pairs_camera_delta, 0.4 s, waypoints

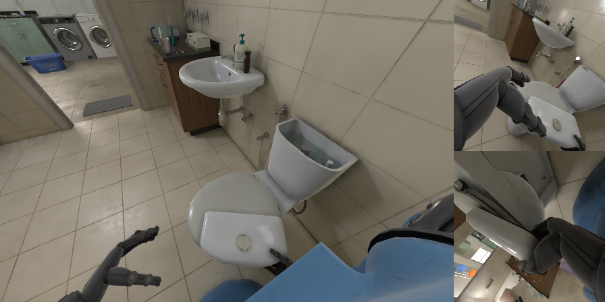R 161 392 589, -76 -65 7, -33 47 82, 44, tips 17 15 123, 26 75 125, 6 76 125, -15 74 121. L -187 265 390, 83 13 55, 38 58 -72, 96, tips 17 13 122, 29 -106 124, 6 -107 125, -18 -107 121. Head -28 46. Camera 708, 0 -70 -72

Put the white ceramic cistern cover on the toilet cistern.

R: position x=+0 y=+1 z=+1 rotation rx=-0.1 ry=-0.2 rz=+0.0 grip=+14 thumb thumb_x=+0 thumb_y=-7 thumb_z=+0 index index_x=+1 index_y=+10 index_z=+0 middle middle_x=+0 middle_y=+10 middle_z=+0 ring ring_x=-1 ring_y=+10 ring_z=+0 | L: position x=+0 y=+0 z=+0 | head pan=+0.0 tilt=+0.1
